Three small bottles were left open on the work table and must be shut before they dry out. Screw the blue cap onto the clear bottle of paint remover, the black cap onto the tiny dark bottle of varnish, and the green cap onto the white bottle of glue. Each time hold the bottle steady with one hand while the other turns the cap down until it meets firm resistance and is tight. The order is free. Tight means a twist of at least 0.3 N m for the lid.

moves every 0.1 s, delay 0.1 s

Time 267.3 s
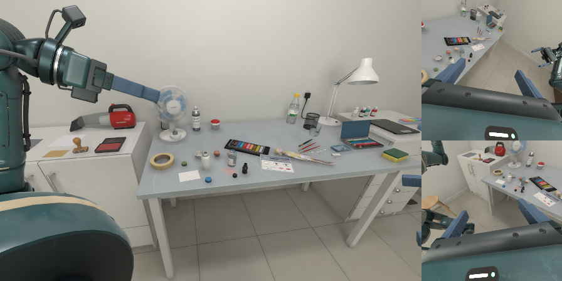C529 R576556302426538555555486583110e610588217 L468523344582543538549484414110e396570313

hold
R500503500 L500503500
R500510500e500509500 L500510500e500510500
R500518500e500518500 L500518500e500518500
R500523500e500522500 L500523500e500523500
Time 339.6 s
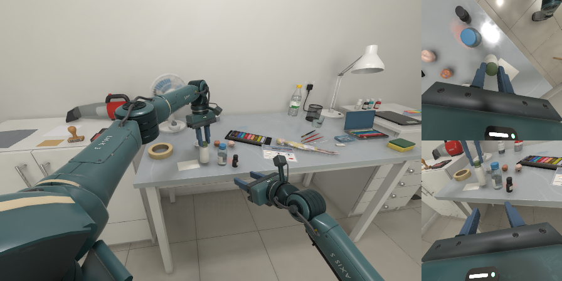C529 R526595363454534582587500549056e578598249 L491593409510599488424500435025e457542346

R519490479
R519490480
R517491481
R510494489
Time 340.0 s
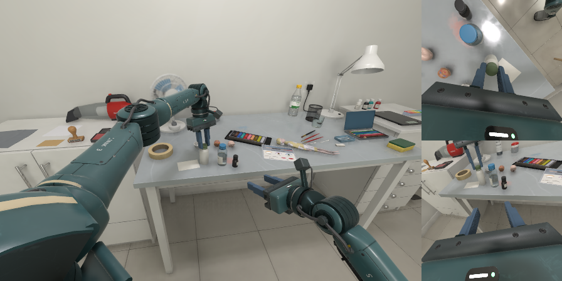C529 R534590353454534582587500549056e585599242 L490595410510599489424500435025e457542346

R503498497
L500501500
hold
L500502500500500500522
hold
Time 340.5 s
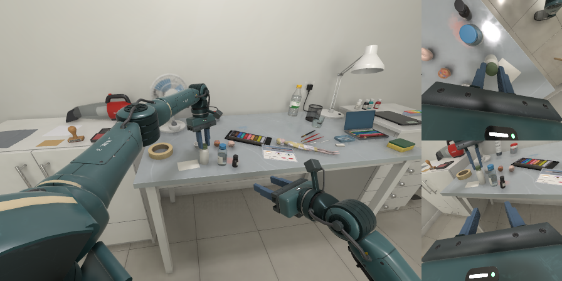C529 R536590351454534582587500549056e586599241 L491595410510599489424500435025e456542346

hold
hold
L500499500
hold
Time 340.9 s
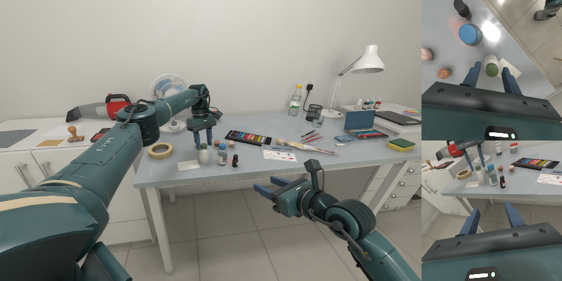C529 R536590352454534582587500549056e586599241 L491595410509599489424500435047e456542346

L500497500
L498484499499500499500
L496472497
L492472485497500497500
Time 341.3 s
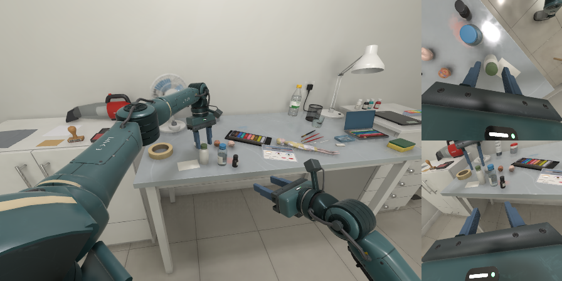C529 R536590352454534582587500549056e586599241 L490591409510599488424500435047e456539346

L489478471494500495500e453491496
R500500500 L486482462493500494500e446493492
L486484457492500494500
L487485458491500494500
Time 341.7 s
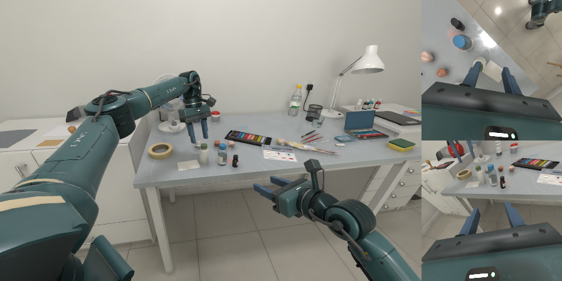C529 R536589352454534582587500549056e586599241 L485581397518597481424501435047e434536343

L489487464492500494500
L493492476495500496500
L497497489
hold
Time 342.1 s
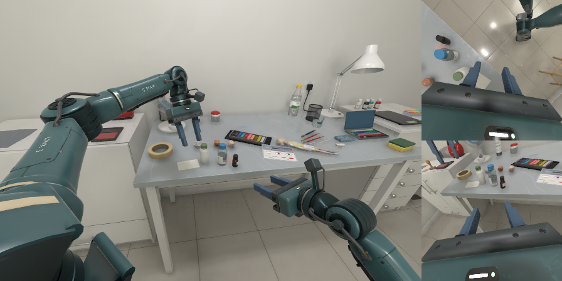C529 R536589352454534582587500549056e586599241 L481576383524593473424501435047e424537340

hold
hold
hold
hold
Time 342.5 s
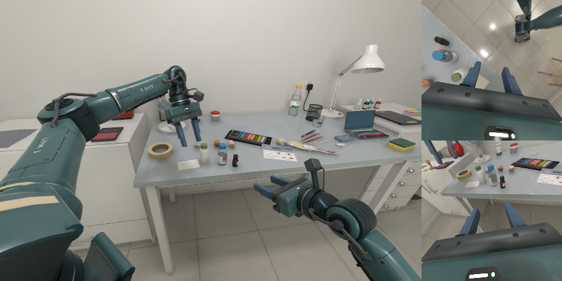C529 R536589352454534582587500549056e586599241 L482576383524593472424500435047e424537340

hold
hold
hold
hold
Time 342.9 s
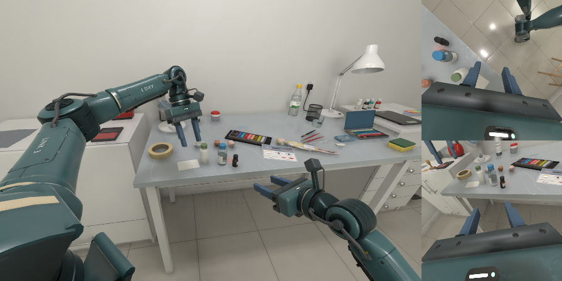C529 R536589352454534582587500549056e586599241 L482576383524593472424500435047e424537340

done
